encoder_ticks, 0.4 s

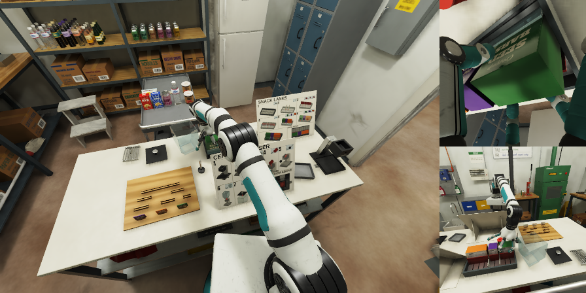R joints -28 66 49 -18 69 17, 722 273 108, 10 -28 -95, 95 32 0, 75, tips 0 -46 146, 113 -37 129, 27 37 146, -27 37 146, -112 -36 130. Torso joints 771. Base. Camera 21 194 854, 65 4 -76, 7 -100 0
1726,2800,2603,1839,2833,2238,75,0,-46,146,113,-37,129,27,37,146,-27,37,146,-112,-36,130,771,0,0,2048

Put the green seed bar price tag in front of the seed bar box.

1726,2786,2606,1840,2843,2234,61,0,-37,146,112,-36,130,22,30,146,-22,30,146,-112,-36,130,771,0,0,2048
